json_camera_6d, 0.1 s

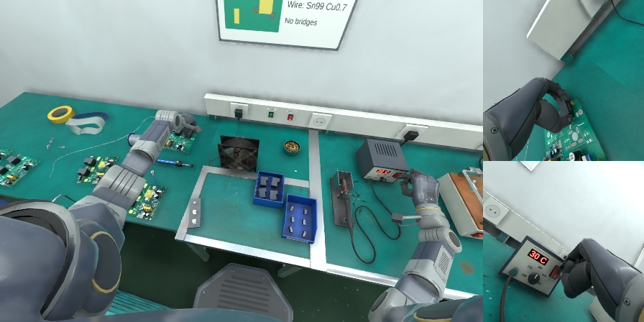R 597 56 698, 15 -32 94, 11 -94 -33, 0, tips 21 43 80, 19 41 122, 6 43 74, -10 40 66, -22 39 60. L -251 -138 913, -15 48 87, -26 83 -50, 29, tips 15 -25 124, 24 -69 125, 6 -69 125, -10 -43 56, -22 -42 51. Base. Head 10 54. Camera 680, 0 -59 -81
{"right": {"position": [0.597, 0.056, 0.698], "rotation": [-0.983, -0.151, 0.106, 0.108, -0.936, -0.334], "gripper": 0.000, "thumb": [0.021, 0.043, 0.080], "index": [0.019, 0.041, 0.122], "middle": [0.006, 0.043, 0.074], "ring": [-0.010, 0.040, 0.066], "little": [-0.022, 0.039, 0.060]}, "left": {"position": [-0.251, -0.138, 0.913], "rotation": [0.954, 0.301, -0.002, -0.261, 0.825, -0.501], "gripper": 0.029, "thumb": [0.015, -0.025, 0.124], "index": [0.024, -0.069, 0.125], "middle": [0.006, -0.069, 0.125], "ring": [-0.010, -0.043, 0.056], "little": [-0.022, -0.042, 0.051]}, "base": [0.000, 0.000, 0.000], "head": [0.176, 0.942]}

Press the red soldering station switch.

{"right": {"position": [0.593, 0.066, 0.692], "rotation": [-0.983, -0.150, 0.106, 0.107, -0.935, -0.337], "gripper": 0.000, "thumb": [0.021, 0.044, 0.081], "index": [0.016, 0.054, 0.127], "middle": [0.006, 0.043, 0.075], "ring": [-0.010, 0.040, 0.067], "little": [-0.023, 0.038, 0.060]}, "left": {"position": [-0.251, -0.138, 0.914], "rotation": [0.954, 0.299, -0.001, -0.261, 0.828, -0.497], "gripper": 0.015, "thumb": [0.021, -0.063, 0.108], "index": [0.021, -0.048, 0.118], "middle": [0.006, -0.048, 0.116], "ring": [-0.010, -0.044, 0.056], "little": [-0.022, -0.041, 0.050]}, "base": [0.000, 0.000, 0.001], "head": [0.176, 0.942]}
